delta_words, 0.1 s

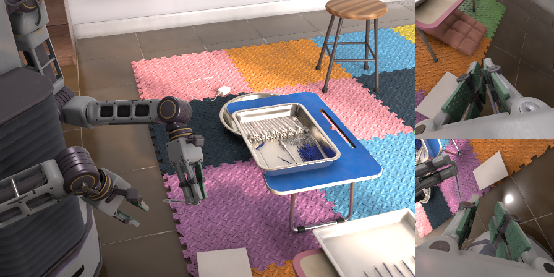R -202 770 856, 32 85 42, -52 53 -67, 29. L -59 820 967, 22 69 -69, -58 -47 -66, 9. Camera 1252, -2 56 83, 100 3 0

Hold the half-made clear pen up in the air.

R right 10 down 17 away 24 tipaway 0 open 1 L left 29 down 8 near 47 tipaway 7 cw 4 tipleft 12 close 8
